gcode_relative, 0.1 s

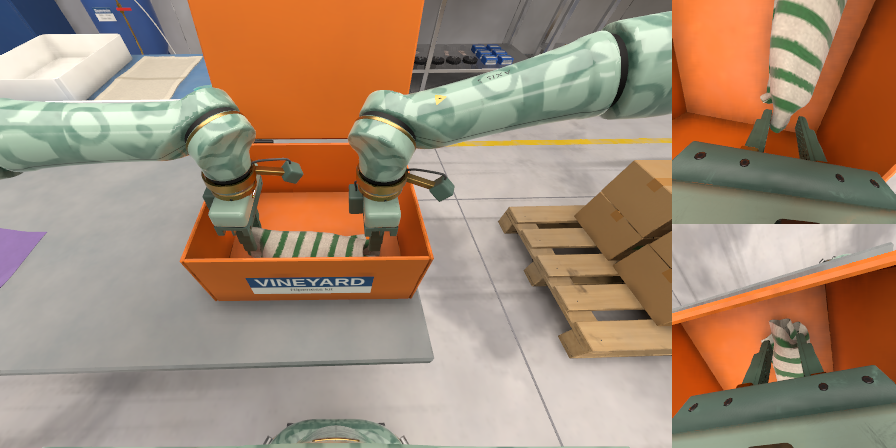R 442 -68 82, 1 -4 -100, -100 1 -1, 34. L 441 150 84, 0 3 -100, -100 0 0, 34. Base. Head 0 52. Camera 162 0 468, 62 0 -78, 0 -100 0

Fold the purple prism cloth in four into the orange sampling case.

T1 G91 G1 X0.1 Y-1.2 Z9.7 A0.3 B0.1 C0.0 S34.2
T2 G91 G1 X-0.2 Y1.2 Z8.8 A-0.3 B-0.4 C0.0 S34.4
